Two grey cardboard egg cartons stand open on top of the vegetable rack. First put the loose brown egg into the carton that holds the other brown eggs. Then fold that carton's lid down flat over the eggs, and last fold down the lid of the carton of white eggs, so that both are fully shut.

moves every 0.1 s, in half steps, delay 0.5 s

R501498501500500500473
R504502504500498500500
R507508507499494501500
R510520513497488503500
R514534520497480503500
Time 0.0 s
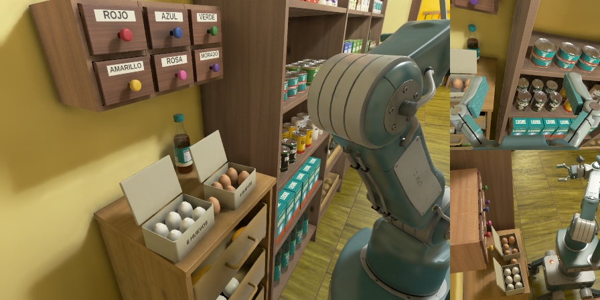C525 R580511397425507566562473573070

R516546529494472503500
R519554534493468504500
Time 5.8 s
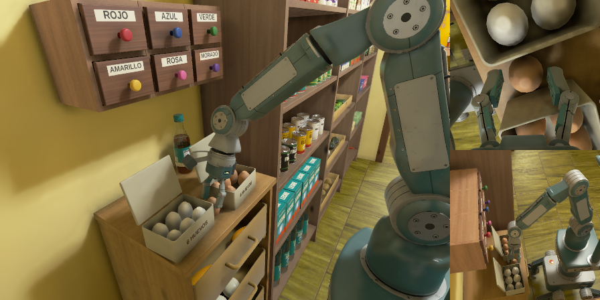C525 R488596379475594477433500574043

R503498500
hold
R503492500500500500497
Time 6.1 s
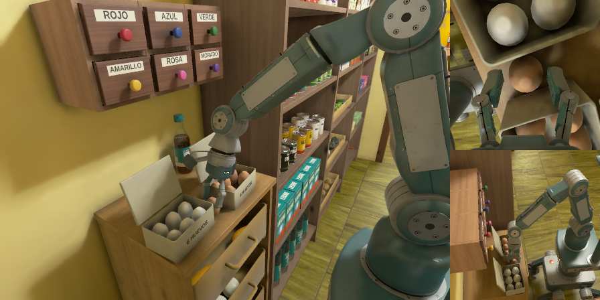C525 R488596378474594477433500574043

R503480500
R501464501500502500500
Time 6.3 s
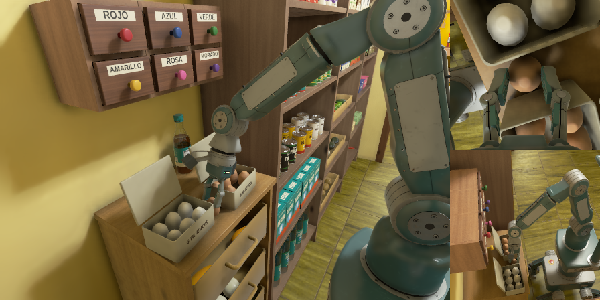C525 R488596379474594477433500574031

R503450500500504500500
R504442502500512500500
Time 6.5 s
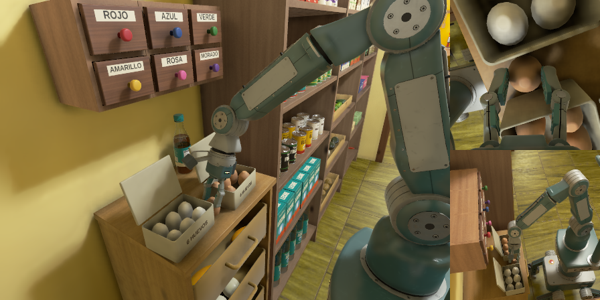C525 R488596379474594477433500574031

R504440504499524501500
R511446512499532501500
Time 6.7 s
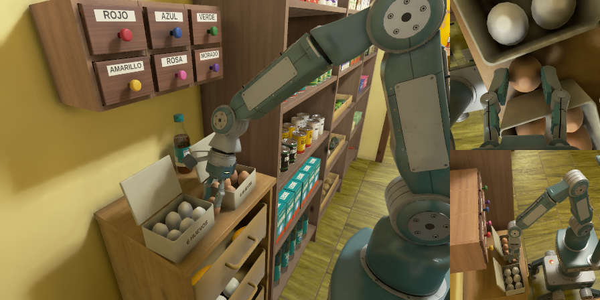C525 R488595379475594477433500574031

R519458520500536500500
R527472532500536500500
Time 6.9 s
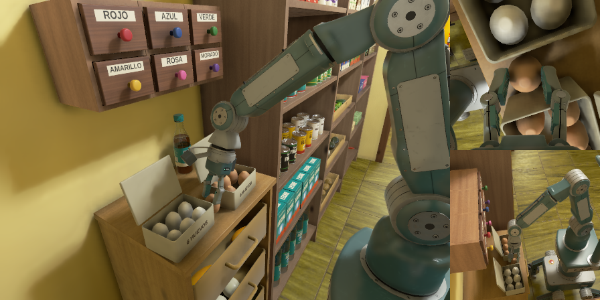C525 R488593379475594477433500575031

R536486543500536500500
R540494551500536500500
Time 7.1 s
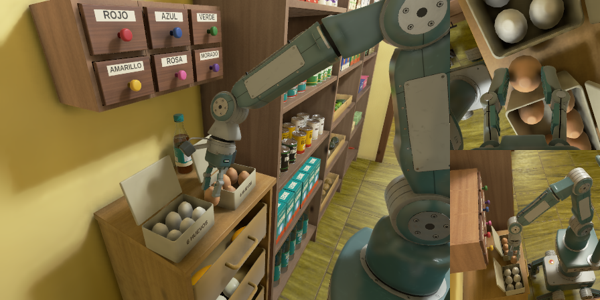C525 R488588378474594478435500576031

R541496552500536500500
R543498551500536500500
